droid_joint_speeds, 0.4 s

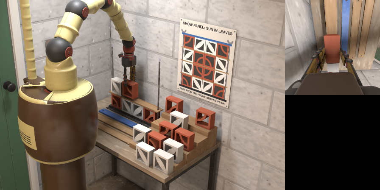R joints -19 43 30 70 0 36 105, 662 215 237, 0 0 -100, -100 -8 0, 48. Torso joints 410. Base. Camera -917 -1638 1255, 61 67 -41, 74 -67 1

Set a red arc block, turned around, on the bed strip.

[-0.03, 0.07, -0.01, -0.06, -0.01, 0.02, 0.04, 0.71, 0.000, 0.000, 0.000, 0.000]
